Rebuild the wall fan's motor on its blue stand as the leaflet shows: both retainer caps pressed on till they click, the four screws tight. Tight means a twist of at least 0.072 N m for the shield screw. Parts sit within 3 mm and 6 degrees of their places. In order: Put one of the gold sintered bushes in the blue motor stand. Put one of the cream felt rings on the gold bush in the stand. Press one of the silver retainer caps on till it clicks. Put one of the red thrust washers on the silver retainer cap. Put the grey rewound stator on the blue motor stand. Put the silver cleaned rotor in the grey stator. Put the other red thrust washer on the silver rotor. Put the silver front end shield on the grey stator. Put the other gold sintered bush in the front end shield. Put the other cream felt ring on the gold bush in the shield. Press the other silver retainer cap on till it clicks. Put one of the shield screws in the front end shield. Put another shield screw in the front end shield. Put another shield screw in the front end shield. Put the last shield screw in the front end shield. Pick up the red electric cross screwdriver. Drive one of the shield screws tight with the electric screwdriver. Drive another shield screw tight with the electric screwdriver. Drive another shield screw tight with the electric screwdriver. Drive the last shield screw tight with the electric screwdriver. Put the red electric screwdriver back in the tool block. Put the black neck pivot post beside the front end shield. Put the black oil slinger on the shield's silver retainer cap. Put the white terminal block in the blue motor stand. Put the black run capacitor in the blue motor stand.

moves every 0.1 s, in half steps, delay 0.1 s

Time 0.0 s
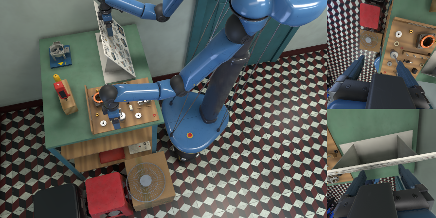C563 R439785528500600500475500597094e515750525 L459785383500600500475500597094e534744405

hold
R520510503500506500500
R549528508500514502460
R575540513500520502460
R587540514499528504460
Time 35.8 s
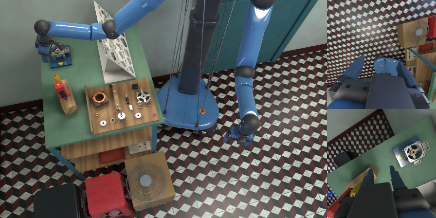C563 R362784469475597501506500600048e451748488 L608804361500600500401500516094e618763438

R553456416
R559462417
R561468419
R566476420
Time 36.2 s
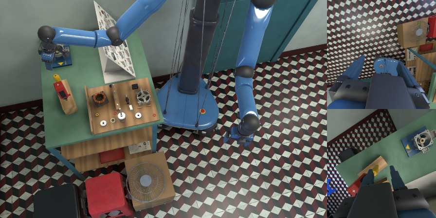C563 R374775451475597501506500600048e457750479 L608804361500600500401500516094e618763438

R570484419
R574496421
R577508424
R575522429
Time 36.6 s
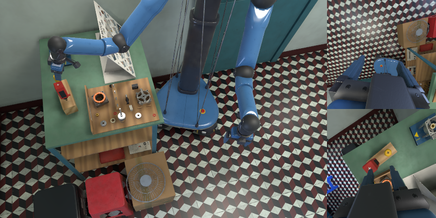C563 R389774435475597501506500600048e463753473 L608804361500600500401500516094e618763438

R574534433
R571546438
R569558440
R566568444
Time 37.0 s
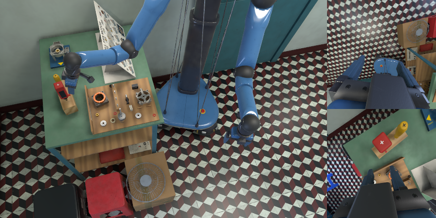C563 R405782421475597501506500600048e473758468 L608804361500600500401500516094e618763438

R562572449
R559576454
R558580458
R556582458
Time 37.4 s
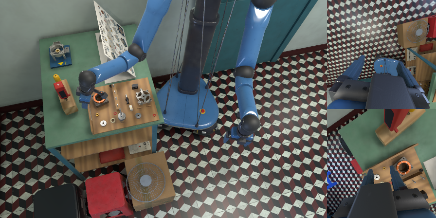C563 R420801408475597502506500600048e485763467 L608804361500600500401500516094e618763438

R552584461
R551584463
R549578467
R536556474
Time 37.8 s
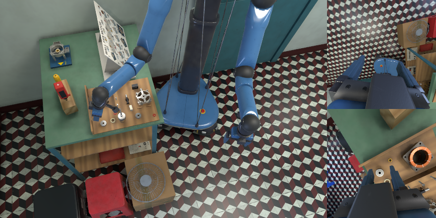C563 R430818401475597502506500600048e490765466 L608804361500600500401500516094e618763438

R522536484500500498500
R511516492
hold
hold
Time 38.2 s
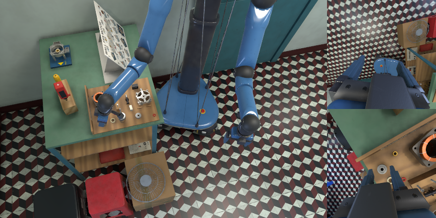C563 R434825397475597502506500600048e492764464 L608804361500600500401500516094e618763438

hold
hold
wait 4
R500520502
R498540502
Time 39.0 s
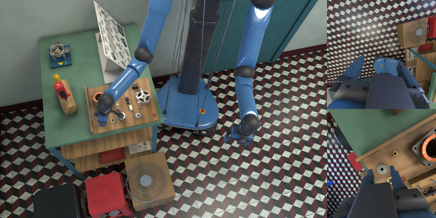C563 R434824398476597502506500600048e492764464 L608804361500600500401500516094e618763438

R498540500
R500528500
R502516500
hold
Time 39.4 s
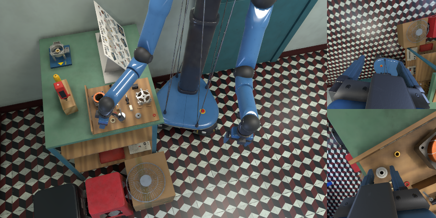C563 R434833398476597502506500600048e491764463 L608804361500600500401500516094e618763438

hold
R500498502500500502460
R500500502500500502460
R500500500500500500460
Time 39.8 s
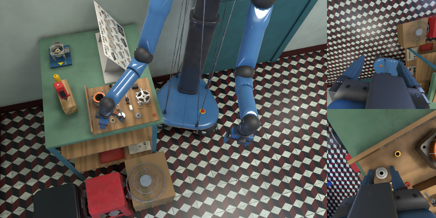C563 R434833398475597502506500600048e491764464 L608804361500600500401500516094e618763438

hold
hold
R500500500500500500465
hold
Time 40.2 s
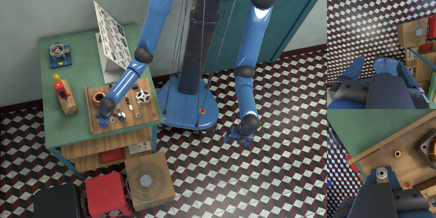C563 R434833398475597502506500600033e491764463 L608804361500600500401500516094e618763438

hold
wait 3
R500486502
R496468503
R483444509
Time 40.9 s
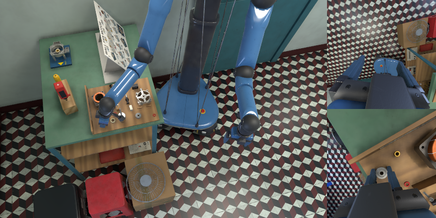C563 R434830398475597502506500600033e491764464 L608805361500600500401500516094e618763438

R470422517
R463410522
R458408525
R454408526
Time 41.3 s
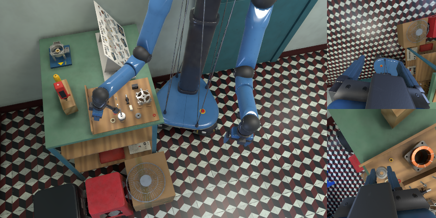C563 R428814402475597501506500600033e490764465 L608804361500600500401500516094e618763438

R454410526
R450410529
R447412533
R443418536500500500500
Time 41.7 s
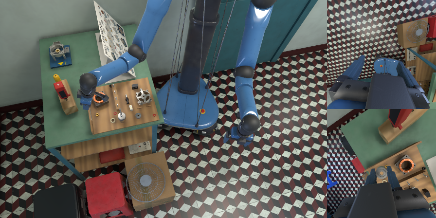C563 R417794408475597501506500600033e483761465 L608805361500600500401500516094e618763438

R442422540
R437430545
R431438550
R429452559
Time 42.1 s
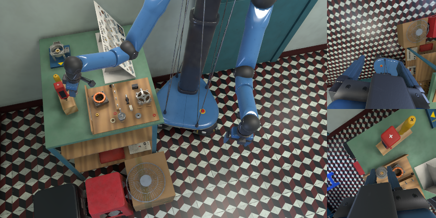C563 R403777417475597501506500600033e473756464 L608804361500600500401500516094e618763438

R426466565
R427482571
R427494575
R430506577
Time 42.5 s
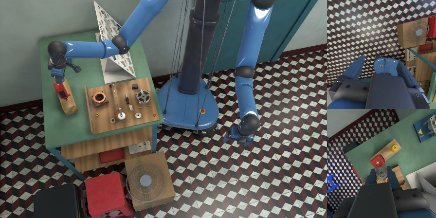C563 R385771434475597502506500600033e461750470 L608804361500600500401500516094e618763438

R434518578
R438526579
R441530581
R445536582
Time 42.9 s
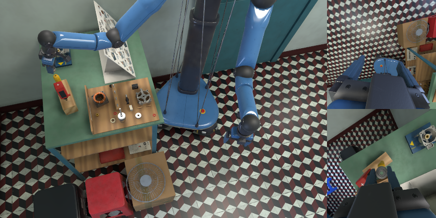C563 R371777452476597502506500600033e454748479 L608804361500600500401500516094e618763438

R451540581
R455542583
R460544586
R464546587
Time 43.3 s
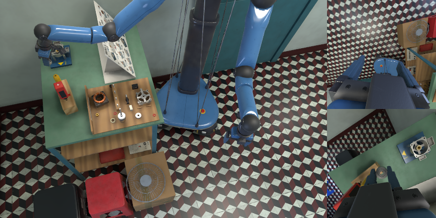C563 R360786470476597501506500600033e451747488 L608804361500600500401500516094e618763438

R468546588500500502500
R474546589
R479548591
R485550590
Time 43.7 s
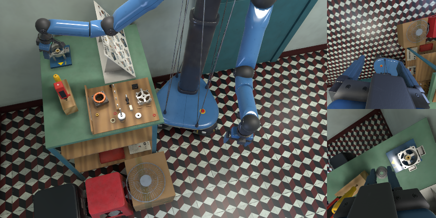C563 R354797490475597502506500600033e448746498 L608804361500600500401500516094e618763438

R491550591
R498552587
R502550583
R505540564
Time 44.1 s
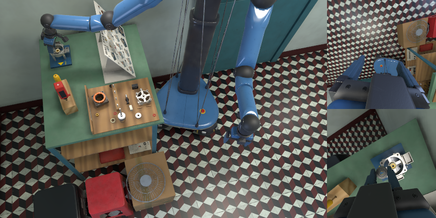C563 R353809509475597501506500600033e448746507 L608804361500600500401500516094e618763438

R503526542
R503514520
hold
hold
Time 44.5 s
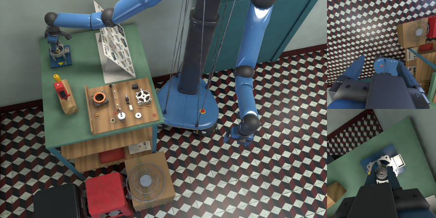C563 R354813515475597502506500600033e448746509 L608804361500600500401500516094e618763438

hold
hold
hold
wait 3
R500520502
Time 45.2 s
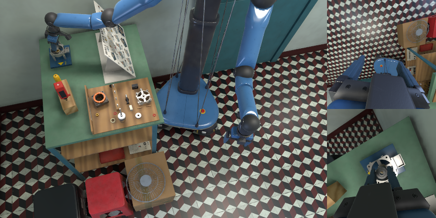C563 R354813515475597502506500600033e448746509 L608804361500600500401500516094e618763438

R500536502
R502532502
R500520502
R500514500
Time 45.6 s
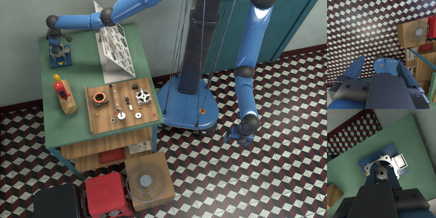C563 R354819515475597502506500600033e446744510 L608804361500600500401500516094e618763438

R502514500
R502520500
R498516500
R500512502
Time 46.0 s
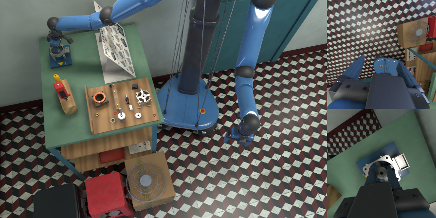C563 R354821515475597502506500600033e445743510 L608804361500600500401500516094e618763438

hold
hold
hold
R500506500
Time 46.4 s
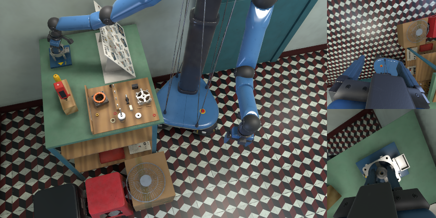C563 R354821515474597502506500600033e445743510 L608805361500600500401500516094e618763438

R500502500
R500496500
R500492500
hold
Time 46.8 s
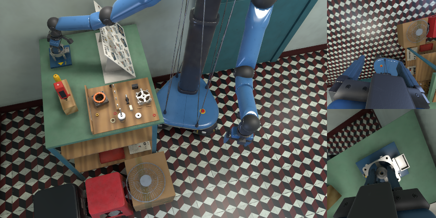C563 R354821515475597502506500600033e446743510 L608805361500600500401500516094e618763438

hold
hold
hold
R500490502
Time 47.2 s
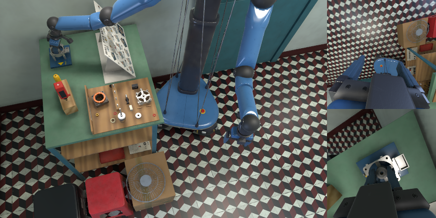C563 R354820515475597502506500600033e446744509 L608804361500600500401500516094e618763438

R500480502
R500470500
R500464500
R502476500
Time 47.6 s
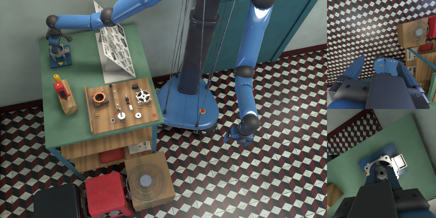C563 R354815515475597502506500600033e448746509 L608804361500600500401500516094e618763438

R502492500
hold
hold
hold
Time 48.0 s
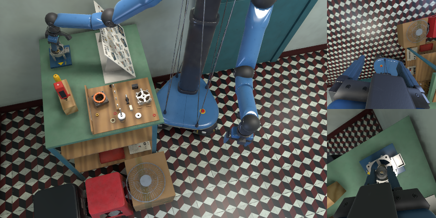C563 R354813515475597502506500600033e448746509 L608804361500600500401500516094e618763438

hold
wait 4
R498518500
R498536500
R500530500
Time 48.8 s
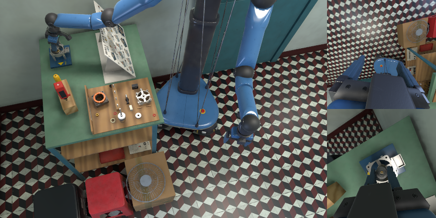C563 R354816515475597502506500600033e446744509 L608804361500600500401500516094e618763438

R500518500
R500512500
R502516500
R502524500
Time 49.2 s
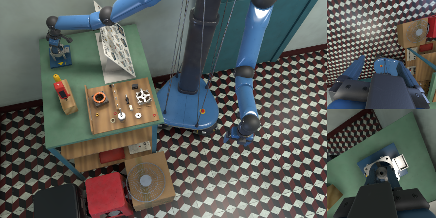C563 R353819515475597502506500600033e446743510 L608804361500600500401500516094e618763438

R500524500
hold
hold
R498512500
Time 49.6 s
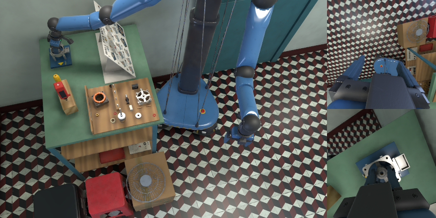C563 R354822515474597502506500600033e445742510 L609805361500600500401500516094e618763438

hold
hold
R498508500
R498502500
R498496500
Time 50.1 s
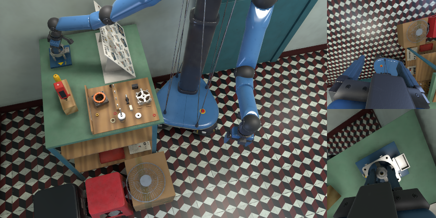C563 R354822515475597502506500600033e445743509 L608805361500600500401500516094e618763438

R498492500
hold
hold
R496494501
